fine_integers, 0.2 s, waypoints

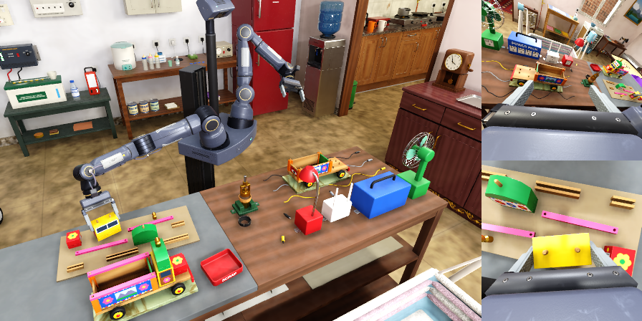R -55 -820 72, 41 -16 -90, -37 -93 0, 98. L 367 191 358, 54 -74 -40, -68 -66 31, 110. Base. Camera 923 -1414 995, -41 74 -53, 88 48 0
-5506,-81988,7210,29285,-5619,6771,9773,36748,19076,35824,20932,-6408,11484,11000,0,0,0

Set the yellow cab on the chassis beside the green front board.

-5552,-81907,9681,29301,-5617,6708,8770,36825,19084,35877,20923,-6396,11483,11000,-30,-31,-1
